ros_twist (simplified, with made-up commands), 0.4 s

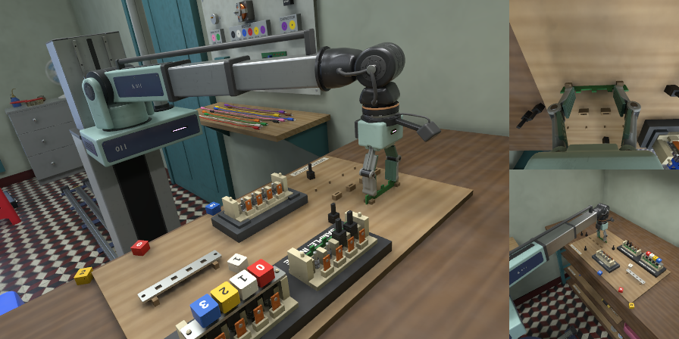R 856 220 37, 0 0 -100, 0 -100 0, 65. Base. Camera 1196 -319 352, -76 53 -38, 62 77 -15

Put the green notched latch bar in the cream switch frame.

twist: {linear: {x: 0.000, y: 0.000, z: 0.000}, angular: {x: 0.00, y: 0.00, z: 0.00}}
gripper: {position: 0.053}
cmd_vel: {linear: {x: 0.000, y: 0.000}, angular: {z: 0.000}}
